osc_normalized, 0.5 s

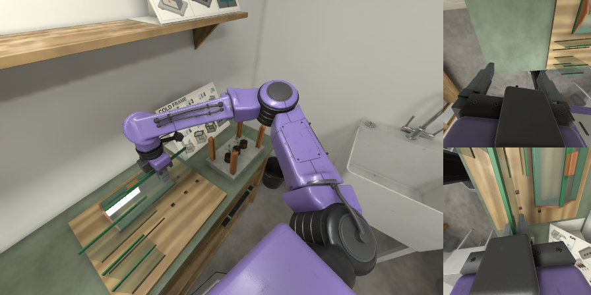R 478 -73 230, 0 0 -100, 97 25 0, 8. L 401 441 380, 0 0 -100, 0 -100 0, 94. Base. Head -37 46. Camera 115 -48 686, 56 -42 -72, -60 -80 0

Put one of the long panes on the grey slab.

[0.211, -0.630, 0.278, 0.000, 0.005, -0.014, 1.00, 0.000, 0.000, 0.000, 0.000, 0.000, 0.000, -1.00, 0.000, 0.000, 0.000, 0.000, 0.000]
